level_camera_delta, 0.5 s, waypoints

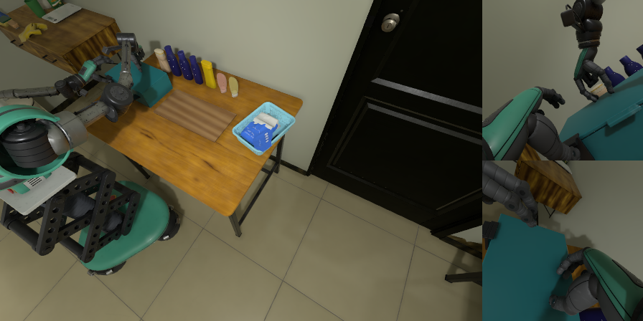R -582 699 1017, 0 100 2, -44 -2 90, 37, tips 16 18 125, 24 70 126, 6 69 125, -10 40 66, -21 39 60. L -721 685 974, 43 63 65, -35 78 -52, 82, tips 14 3 124, 24 -94 125, 7 -94 125, -10 -40 66, -21 -39 60. Base. Camera 1528, -6 86 51, 100 7 0

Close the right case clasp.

R501514500500501501496t501505500i500500500m500500500r500500499l500500499 L504501507500500500486t503486501i500500500m500500500r500500501l500500500 B500500500
